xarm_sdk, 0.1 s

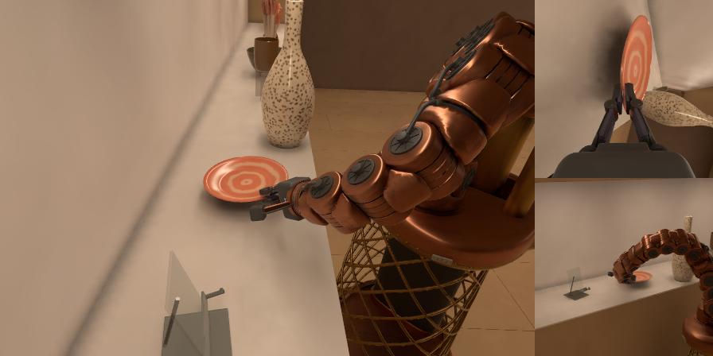R 488 -189 54, -16 -87 -47, -8 -47 88, 4. Camera 900 225 469, -59 -60 -54, -73 69 3
arm.set_servo_cartesian([488.4, -188.7, 54.2, 118.2, 0.3, -10.2])
arm.set_gripper_position(32)

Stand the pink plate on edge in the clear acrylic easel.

arm.set_servo_cartesian([502.9, -179.4, 79.1, 121.9, -4.1, -14.8])
arm.set_gripper_position(1)
